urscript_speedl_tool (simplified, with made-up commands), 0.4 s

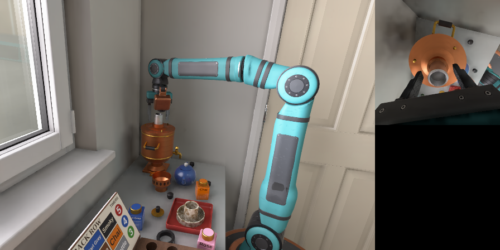R -113 290 997, 0 100 0, 96 0 27, 70. Camera 558, 2 30 95, 100 -8 0

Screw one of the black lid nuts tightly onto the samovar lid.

speedl(in_tool([-0.048, 0.054, -0.107, 0.00, 0.00, -0.09]), a=5)
rq_move(92)
